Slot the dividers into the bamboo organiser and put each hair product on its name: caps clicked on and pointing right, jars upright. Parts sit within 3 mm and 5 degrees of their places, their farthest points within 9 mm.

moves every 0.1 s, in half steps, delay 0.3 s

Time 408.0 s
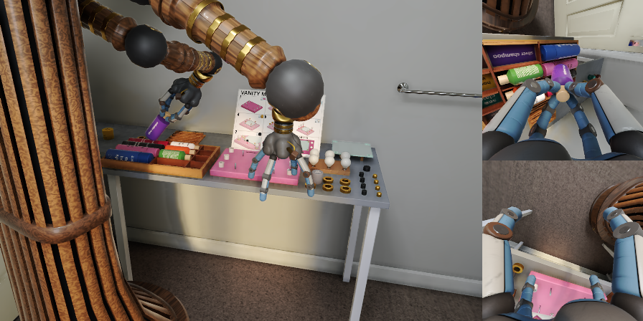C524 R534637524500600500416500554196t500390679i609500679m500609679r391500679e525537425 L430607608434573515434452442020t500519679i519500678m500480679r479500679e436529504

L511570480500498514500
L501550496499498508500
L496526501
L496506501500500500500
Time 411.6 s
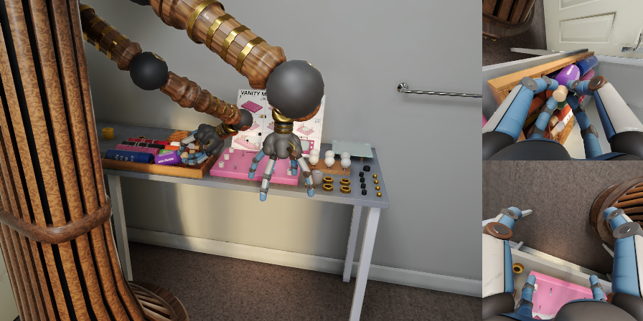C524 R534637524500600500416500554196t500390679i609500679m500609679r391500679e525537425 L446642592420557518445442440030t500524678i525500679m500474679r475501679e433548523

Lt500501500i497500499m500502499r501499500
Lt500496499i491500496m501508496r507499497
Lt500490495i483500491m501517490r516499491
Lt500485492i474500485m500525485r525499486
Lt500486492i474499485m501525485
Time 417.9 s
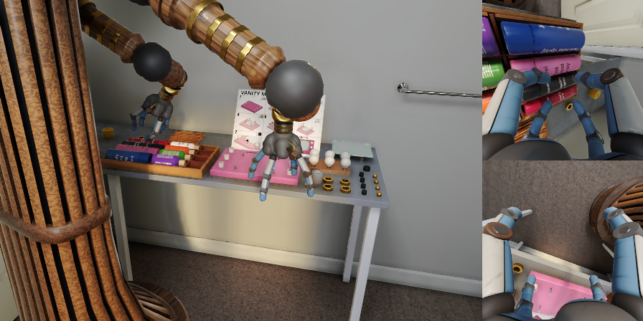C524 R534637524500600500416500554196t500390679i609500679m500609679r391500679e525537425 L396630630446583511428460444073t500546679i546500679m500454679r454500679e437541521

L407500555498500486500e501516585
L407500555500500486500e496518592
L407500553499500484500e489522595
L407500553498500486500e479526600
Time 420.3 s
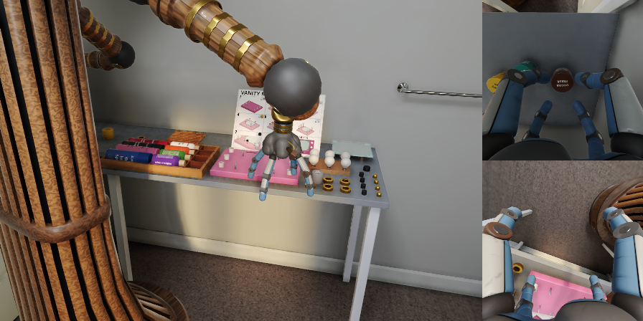C524 R534637525500600500416500554196t500390679i609500679m500609679r391500679e525537425 L296638692500600500416500446073t500546679i546500679m500454679r454500679e380552634

hold
L497514496
L497530496
L497538496
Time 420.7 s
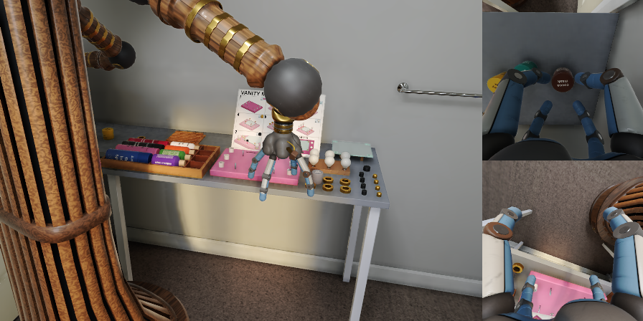C524 R534637524500600500416500554196t500390679i609500679m500609679r391500679e525537425 L296638692500600500416500446073t500546679i546500679m500454679r454500679e381552633

L498538498e493508497
L498534498
L500526498
L497514496
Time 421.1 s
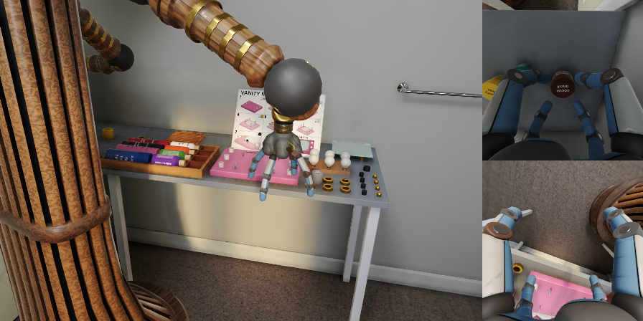C524 R534637524500600500416500554196t500390679i609500679m500609679r391500679e525537425 L296643691500600500416500446073t500546679i546500679m500454679r454500679e379555632

L498504498
hold
Lt500497500i498500500m500503500r502500500
Lt500495500i496500500m500505500r504500500
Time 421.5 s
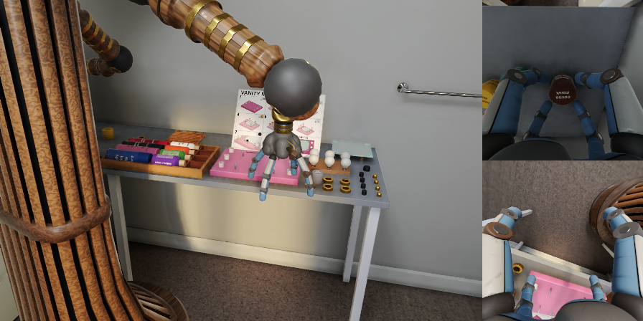C524 R534637524500600500416500554196t500390679i609500679m500609679r391500679e525537425 L296649691500600500416500446073t500546679i546500679m500454679r454500679e378556632

Lt500495500m500505500r504500500
Lt500495500i496500500m500505500r504500500
Lt500495500i496500500m500505500r504500500
Lt500495500i496500500m500505500r504500500
Lt500495500i496500500m500505500r504500500
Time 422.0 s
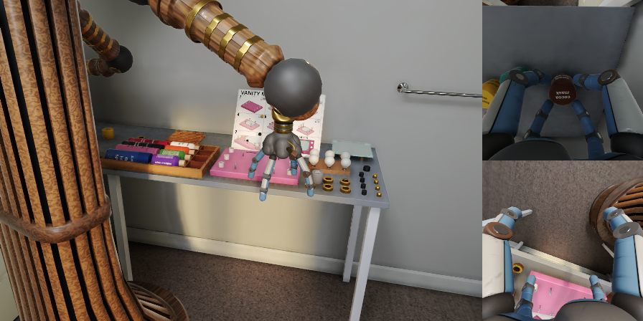C524 R534637524500600500416500554196t500390679i609500679m500609679r391500679e525537425 L296649691500600500416500446063t500541679i543500679m500458679r457500679e378556632

Lt500495500i496500500m500501500r504500500
Lt500500499i496500500r501500500
Lt500501499i496500500r499500500
Lt500496499i498500499m500505498r503500499
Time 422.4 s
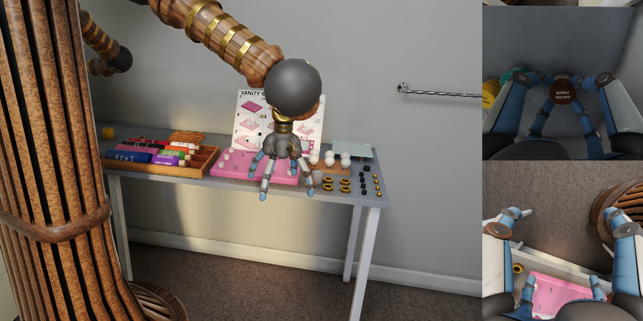C524 R534637524500600500416500554196t500390679i609500679m500609679r391500679e525537425 L296649691500600500416500446055t500536679i539500679m500462679r461500679e378556632

Lt500491498i494500497m500510496r509500497
Lt500488496i488500495m500515494r515500494
Lt500488495i486500494m500517493r516501494
hold
Li487500495
hold
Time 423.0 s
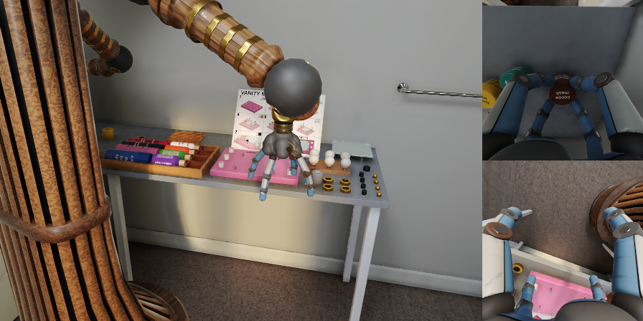C524 R534637524500600500416500554196t500390679i609500679m500609679r391500679e525537425 L296649691500600500416500446053t500535679i536500678m500462679r462499679e378556632

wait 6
Le494516487
Le491528479
Le489528480
L500494498e491522483
L500476498
L500450500
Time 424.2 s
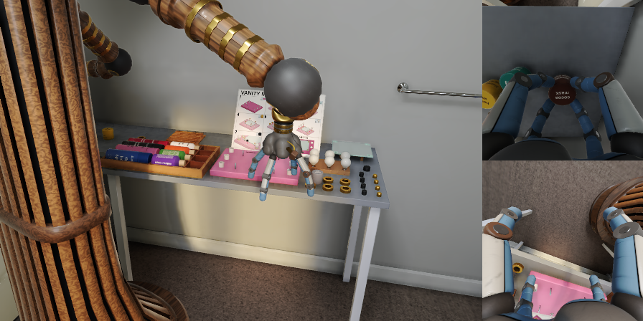C524 R534637525500600500416500554196t500390679i609500679m500609679r391500679e525537425 L296649691500600500416500446052t500534679i535500678m500462679r463499678e377559629

L504422499
L511406492e534460521
L525404480e551458514
L546414469e560472493
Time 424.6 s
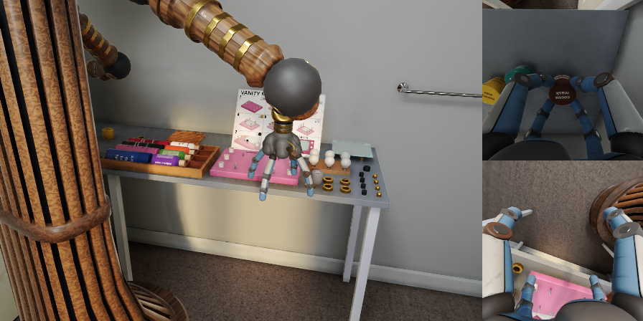C524 R534637525500600500416500554196t500390679i609500679m500609679r391500679e525537425 L296644691500600500416500446052t500534679i535500678m500462679r463499678e377561627

L566438455m498516494e570490467
L579460447e577498449
L586480442e578504439
L590494441e576504431
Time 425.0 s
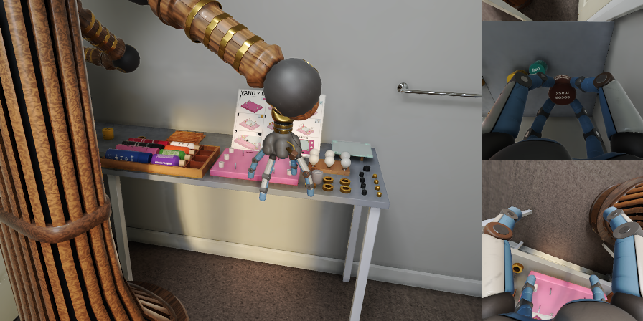C524 R534637525500600500416500554196t500390679i609500679m500609679r391500679e525537425 L300626688500600501416500446052t500534679i535500678m500462679r463499678e388555628

L590500441e573502426
L588500440e571498422
L588502440e568494418
L588502442e566488417
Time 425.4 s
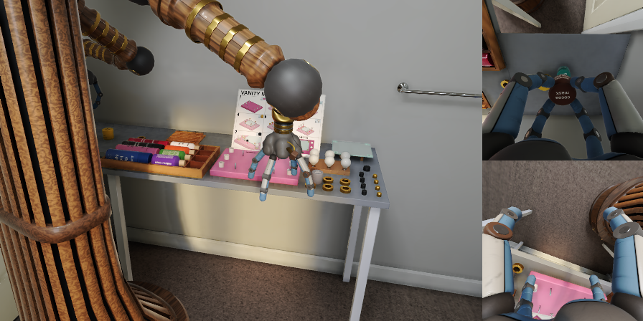C524 R534637524500600500416500554196t500390679i609500679m500609679r391500679e525537425 L318618677500600501416500446052t500534679i535500678m499462679r463500679e405555614

L590500441e562484415
L590500441e559480412
L588500442e554476408
L588500442e550472407
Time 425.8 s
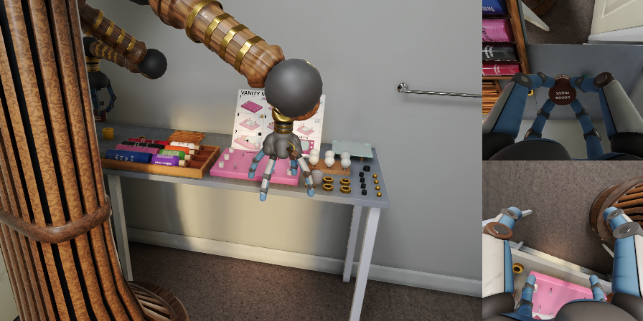C524 R534637524500600500416500554196t500390679i609500679m500609679r391500679e525537425 L341619663499600501416500446052t500534679i535500678m499462679r463500679e420554595

L588500442e548468405
L588500442e542464404
L588498440e535462403
L588498442e529462402
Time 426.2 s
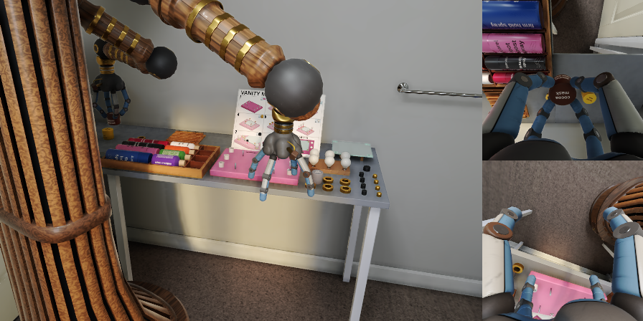C524 R534637524500600500416500554196t500390679i609500679m500609679r391500679e525537425 L361619650500600501416500446052t500534679i535500678m499463679r463500679e433550574

L588498442e514476397
L588500442
L586500442
L588498444
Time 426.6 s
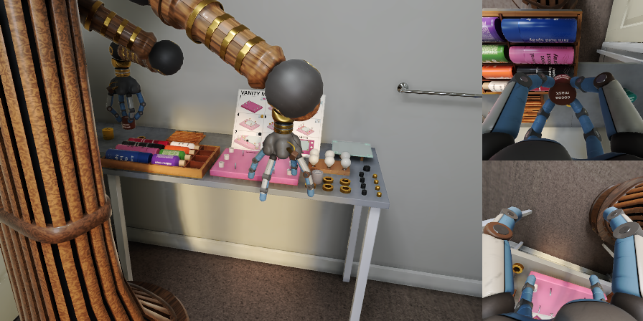C524 R534638524500600500416500554196t500390679i609500679m500609679r391500679e525537425 L381619637500600501416500446052t500534679i535500678m499463679r463500679e441542552

L588498442
L588498442e499452419
L586498442e498448425
L586498442
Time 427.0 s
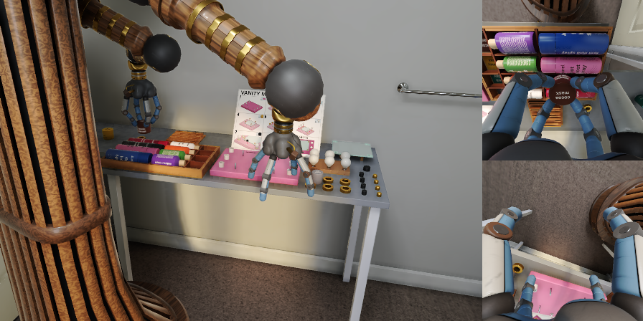C524 R534637524500600500416500554196t500390679i609500679m500609679r391500679e525537425 L401619624500600501416500446052t500534679i535500678m499463679r463500679e442535529

L588498442
L588498444
L588498444i487501495m500516495e479482445
L586502444e471500446
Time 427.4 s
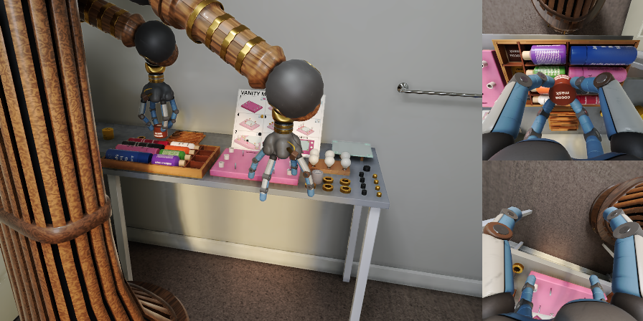C524 R534637524500600500416500554196t500390679i609500679m500609679r391500679e525537425 L419619613500600500416500446052t500534679i535500678m499463679r463500679e441525512

L584516442e470508452
L575534448e485496472
L557556461e497498494
L539566476e497514505
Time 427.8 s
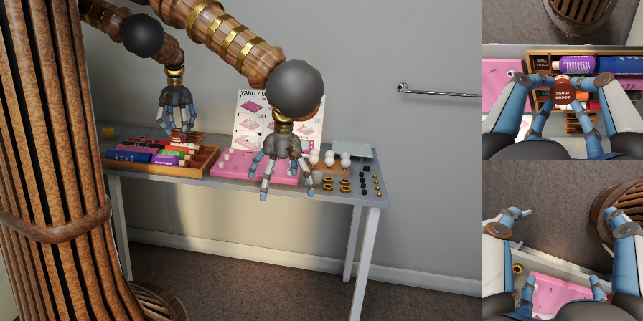C524 R534637524500600500416500554196t500390679i609500679m500609679r391500679e525537425 L442619598499600500416500446052t500534679i535500678m500463679r463500679e436521498

L517558489e495524509
L500540498e497520509
L496518499
L496502499
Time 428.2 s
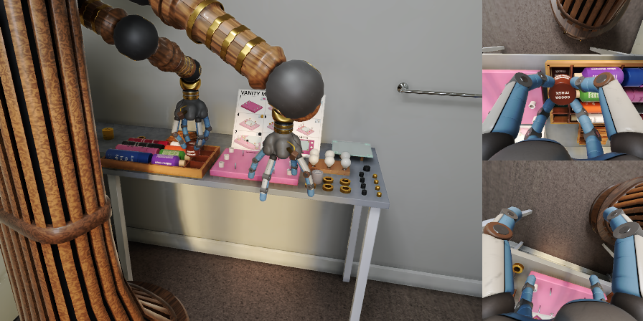C524 R534637524500600500416500554196t500390679i609500679m500609679r391500679e525537425 L455631589499600500416499446052t500534679i535500678m500463680r463500679e433523495

hold
hold
hold
hold
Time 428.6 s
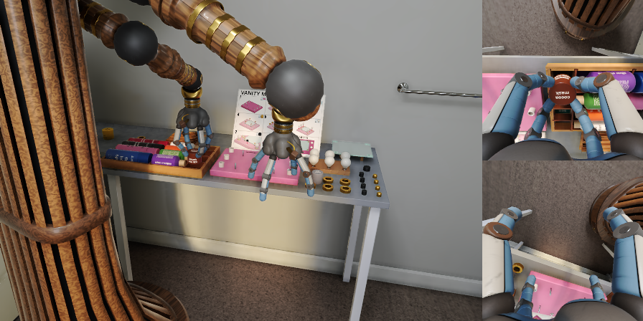C524 R534637524500600500416500554196t500390679i609500679m500609679r391500679e525537425 L456637589500600500416500446052t500534679i535500678m500463680r463500679e433526496

hold
hold
hold
hold
L498496498
Lm499516493
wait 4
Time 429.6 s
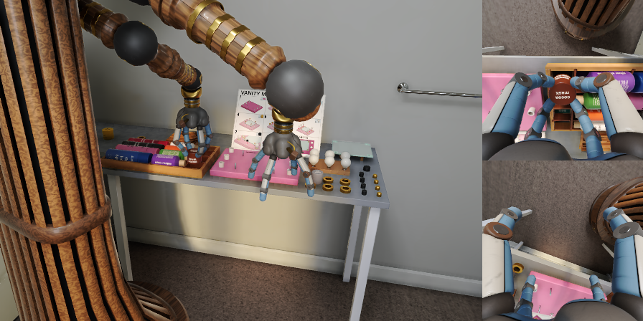C524 R534637524500600500416500554196t500390679i609500679m500609679r391500679e525537425 L456636589500600500416500446052t500534679i535500678m500463680r463500679e433526496

hold
L498514500502500500500
L498530502
L498534500502500500500
L498532500
L498526498
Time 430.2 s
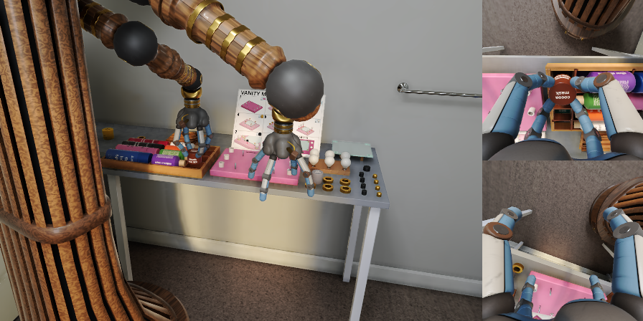C524 R534637524500600500416500554196t500390679i609500679m500609679r391500679e525537425 L456638589500600501416500446052t500534679i535500678m500463679r463500679e433526496

L498520498t500492497i490501496m499512495r512500495
L498508498t500497499i497500499m500504499r504500499
L496500501t500501500i501500500m500499500r499500500
Lt500501500i501500500m500499500r499500500
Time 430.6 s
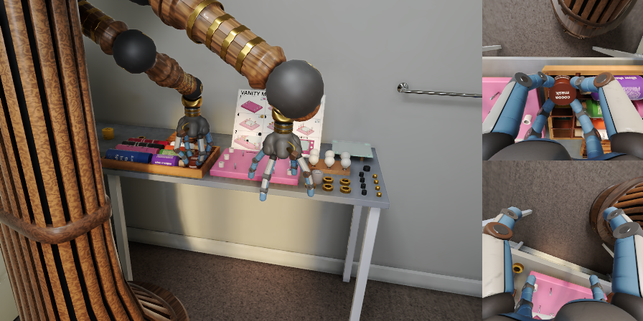C524 R534637524500600500416500554196t500390679i609500679m500609679r391500679e525537425 L456645589500600501416501446052t500534679i535500678m500463679r463500679e431531497

Lt500502500i502500500m500499500r498500500
Lt500502500i502500500m500498500r498500500
Lt500506500i505500500m500495500r495500500
Lt500506499m500496499
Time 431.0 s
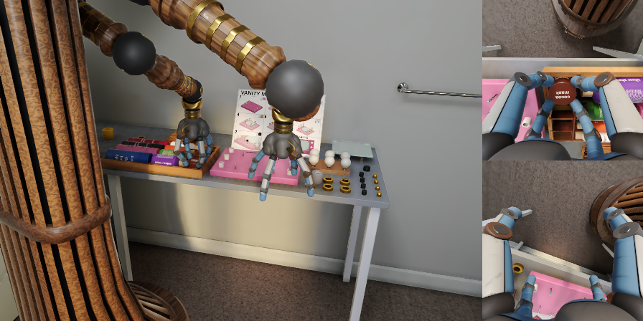C524 R534637524500600500416500554196t500390679i609500679m500609679r391500679e525537425 L456647589500600501416501446056t500536679i537500679m500461680r461500679e431532497

Lm500498499r498500500
Li502500500
hold
hold
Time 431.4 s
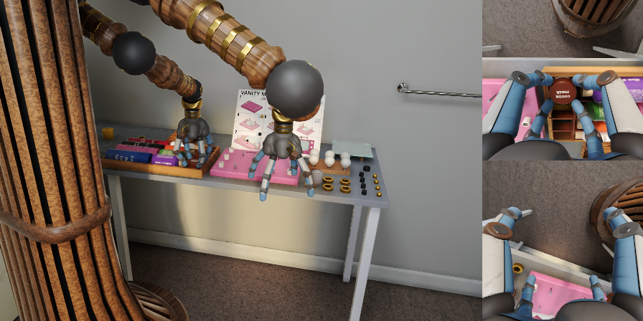C524 R534637524500600500416500554196t500390679i609500679m500609679r391500679e525537425 L456647589500600501416501446065t500542679i541500679m500457680r457500679e431532497

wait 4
L498478498
L494456503t500501500i502500500m500499500r499500500
L478440516500496500500e516464499
L457436533500492500500m500499500e520468509
L435450551500490500500e518490524
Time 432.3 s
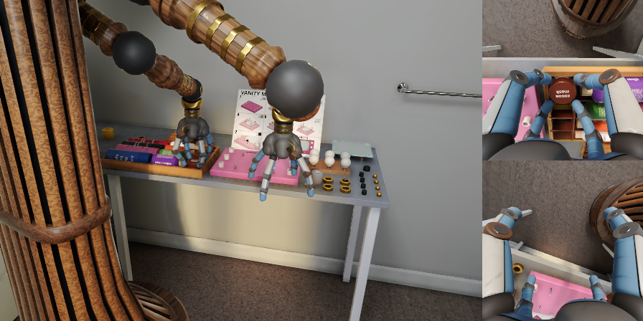C524 R534637524500600500416500554196t500390679i609500679m500609679r391500679e525537425 L456646589500600501416501446067t500543678i543500679m500457679r457500679e431531497

L419474563498490500500e519510542
L414490568498492500500e519522554
L414498568500494500500e517526558
L414500568500494500500
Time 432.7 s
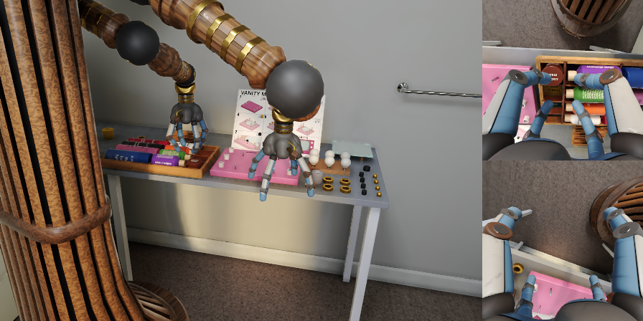C524 R534637524500600500416500554196t500390679i609500679m500609679r391500679e525537425 L450633594500600502418501443068t500544678i544500679m500456679r456500679e434526498

L412500569500492500500
L414500568500492500500
L414500568500492500500
L413500566500492500500e505532580
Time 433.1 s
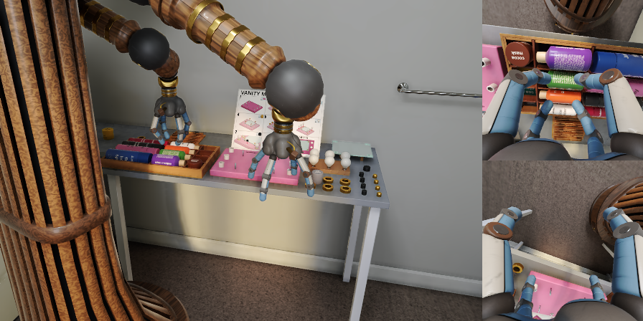C524 R534637525500600500416500554196t500390679i609500679m500609679r391500679e525537425 L429631611500600501422501438069t500544678i544500679m500456679r456500679e438532512

L413500566500492500500e501530585
L414502568500494502500e496532588
L414502568500494500500e492532588
L415500566502492500500e486532591
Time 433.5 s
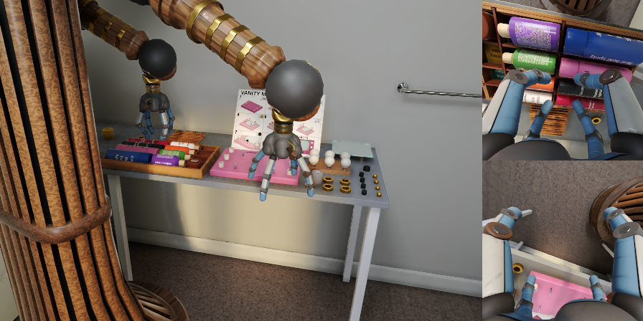C524 R534637524500600500416500554196t500390679i609500679m500609679r391500679e525537425 L413632625501600500425501434069t500544678i544500679m500456679r456500679e439540529

L413500566502492500500e482530590
L413500566500492500500e476528593
L414500568500492500500e471526596
L414500568502494500500e466524592
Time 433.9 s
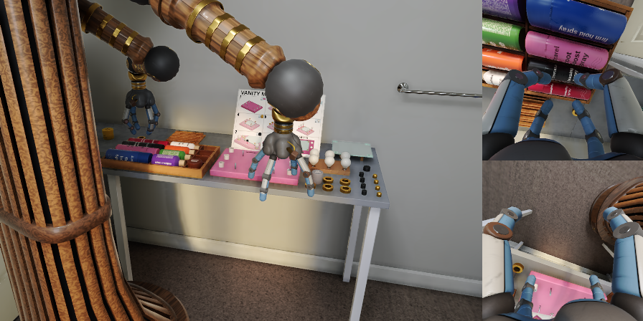C524 R534637524500600500416500554196t500390679i609500679m500609679r391500679e525537425 L392632642500600500429500429069t500544678i544500679m500456679r456500679e437547550

L414500568502494500500e464520591
L413500566502492500500e458516592
L413500566502492500500e455512590
L413502566502492502500e451510589
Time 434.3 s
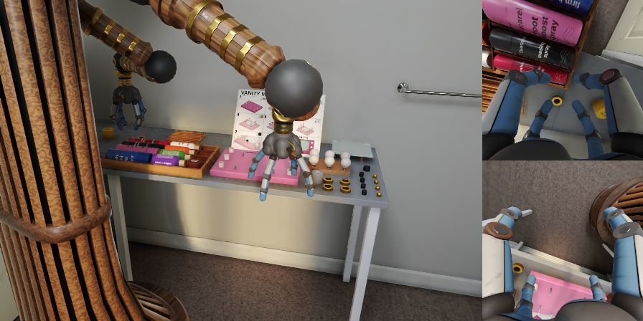C524 R534637524500600500416500554196t500390679i609500679m500609679r391500679e525537425 L373632657500600500433500425069t500544678i544500679m500456679r456500679e431553572

L415504566502492502500e447506585
L419506565502494500500e444504580
L426512558502494500500e444502571
L448520541502494500500
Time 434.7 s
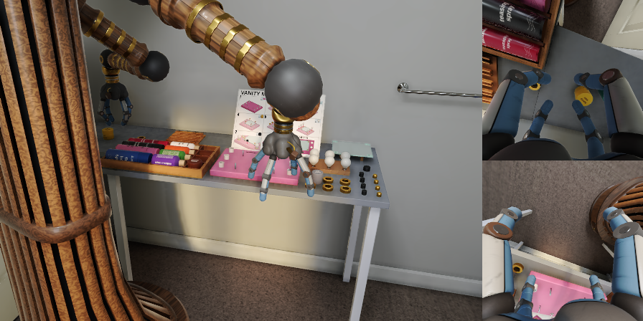C524 R534637524500600500416500554196t500390679i609500679m500609679r391500679e525537425 L354633672500600499438500422069t500544678i544500679m500456679r456500679e420556593

L471524523502496502500
L489516508502498502500
L498504500
hold
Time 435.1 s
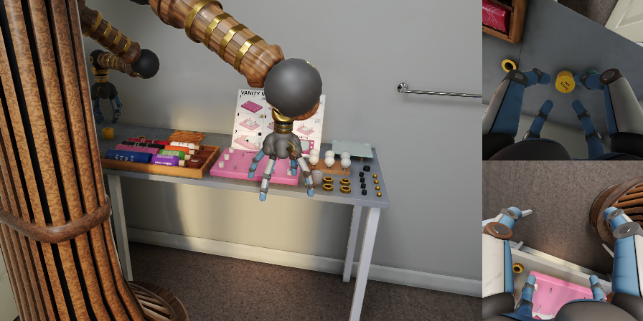C524 R534637525500600500416500554196t500390679i609500679m500609679r391500679e525537425 L340635683501600499441499419069t500544678i544500679m500456679r456500679e408557609

hold
hold
hold
hold
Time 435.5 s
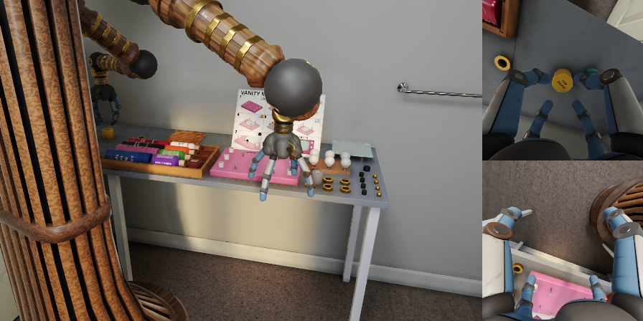C524 R534637524500600500416500554196t500390679i609500679m500609679r391500679e525537425 L338638685500600500442500418069t500544678i544500679m500456679r456500679e407558609

hold
hold
L498500500
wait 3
L498516498
L498532498
L498538498
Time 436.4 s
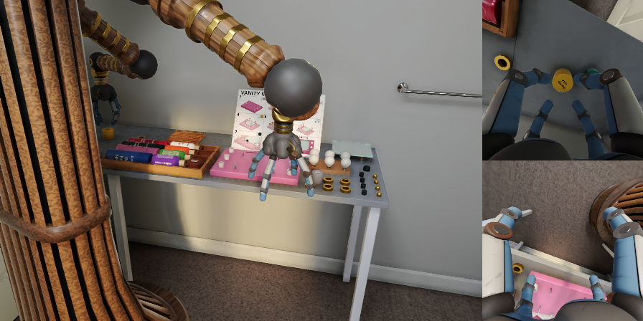C524 R534637524500600500416500554196t500390679i609500679m500609679r391500679e525537425 L338638685500600500442500418069t500544678i544500679m500456679r456500679e407558609

L498536498e493508497
L498534498e494506499
L498528498t500498500i497500500m500503500r504500500
L498516498t500496500i495500500m500505500r506500500
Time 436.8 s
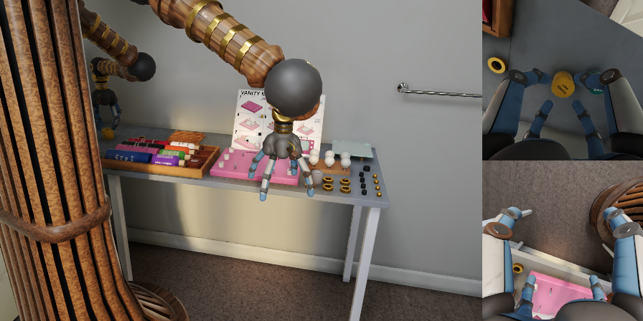C524 R534637524500600500416500554196t500390679i609500679m500609679r391500679e525537425 L338644685500600500442500418069t500544678i544500679m500456679r456500679e406560608

Lm500505500
Lt500496501i495500500m500505500r506500500
Lt500496501i495500500m500505500r506500500
Lt500495500i495500500m500505500r506500500
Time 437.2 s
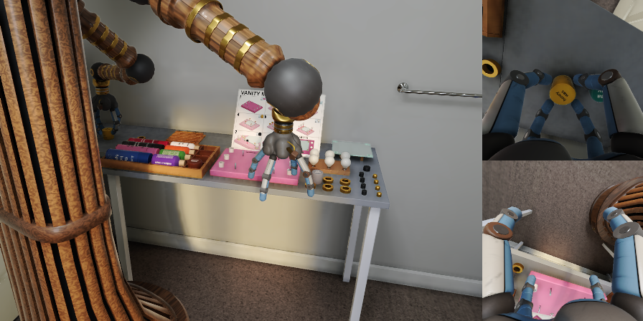C524 R534637524500600500416500554196t500390679i609500679m500609679r391500679e525537425 L338649685500600500442500418063t500541678i541500679m500459679r460500679e404561608

Lt500494500i495500500m500505500r501500500
Lt500494500i495500500m500505500r500500499
Lt500498499i497500499m500503499r505500498
Lt500495497i492500497m500509496r512500496
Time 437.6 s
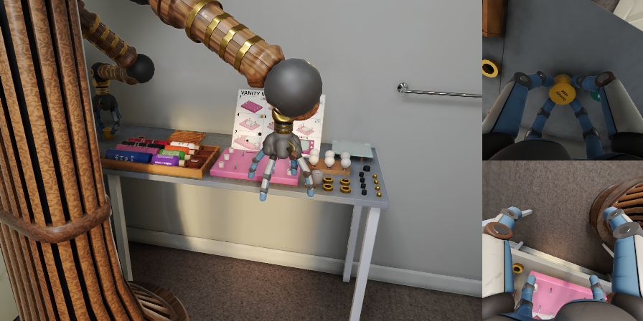C524 R534637524500600500416500554196t500390679i609500679m500609679r391500679e525537425 L338649685500600500442500418052t500536679i536500679m500464679r465500680e404561608

Lt500491495i487500494m501514493r517500493
Lt500490495i485500493m500515493r517500493
hold
L498494500
L498478500
L500456498
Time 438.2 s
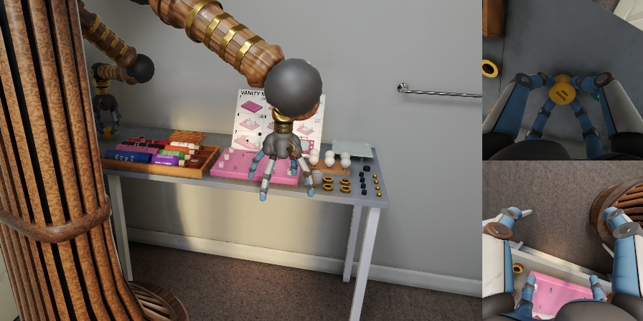C524 R534637524500600500416500554196t500390679i609500679m500609679r391500679e525537425 L338649685500600500442500418048t500534679i534500679m500466679r467500679e404561608

L509430491500504500500e526480498
L524414482500508500500e539474490
L547424466500508500500e550478468
L568442455500508500500e556484445
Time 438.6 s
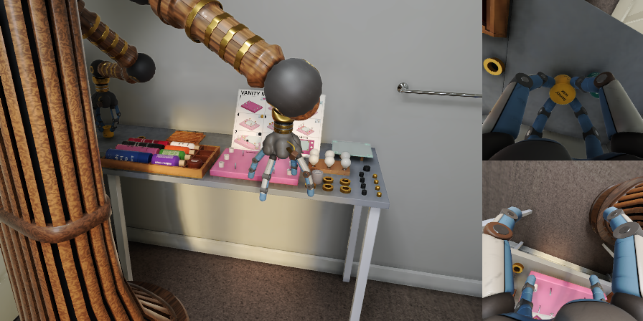C524 R534637524500600500416500554196t500390679i609500679m500609679r391500679e525537425 L338645685500600500442500418048t500534678i534500679m500466679r467500679e406560608

L580466445498508500500e558488428
L586486440498508500500e554490421
L588496442498508498500e549490415
L590500441498508498500e545488414
